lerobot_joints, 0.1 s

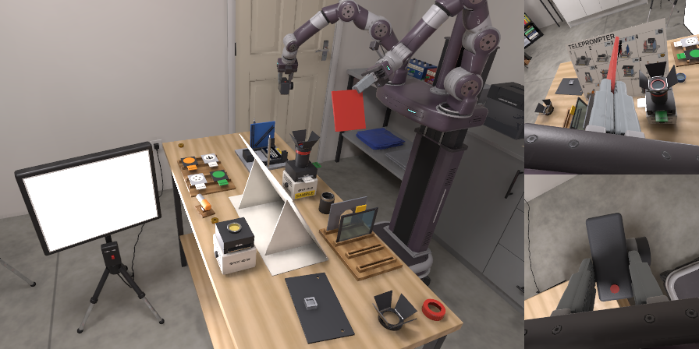R joints 27 39 14 77 -33 49 -81, 461 -501 258, -11 -41 -91, -97 25 1, 41. L joints -23 -4 22 127 58 -42 116, 494 141 425, 88 24 -41, 1 -87 -49, 5. Torso joints 819. Base. Camera 1257 1128 810, -33 -78 -53, -93 37 4
{"right_j1.pos": 27.4, "right_j2.pos": 39.3, "right_j3.pos": 14.4, "right_j4.pos": 76.7, "right_j5.pos": -33.1, "right_j6.pos": 48.9, "right_j7.pos": -81.0, "right_grip.pos": 44, "left_j1.pos": -23.0, "left_j2.pos": -3.5, "left_j3.pos": 22.0, "left_j4.pos": 126.9, "left_j5.pos": 57.5, "left_j6.pos": -41.9, "left_j7.pos": 116.2, "left_grip.pos": 5, "t1.pos": 818.6, "forward.pos": 0.0, "left.pos": 0.0, "turn_left.pos": 0.0}

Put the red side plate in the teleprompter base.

{"right_j1.pos": 27.4, "right_j2.pos": 39.2, "right_j3.pos": 14.3, "right_j4.pos": 76.8, "right_j5.pos": -33.2, "right_j6.pos": 49.0, "right_j7.pos": -80.9, "right_grip.pos": 33, "left_j1.pos": -29.7, "left_j2.pos": 3.2, "left_j3.pos": 19.8, "left_j4.pos": 119.3, "left_j5.pos": 66.1, "left_j6.pos": -42.5, "left_j7.pos": 113.8, "left_grip.pos": 0, "t1.pos": 818.7, "forward.pos": 0.1, "left.pos": -0.1, "turn_left.pos": 0.0}
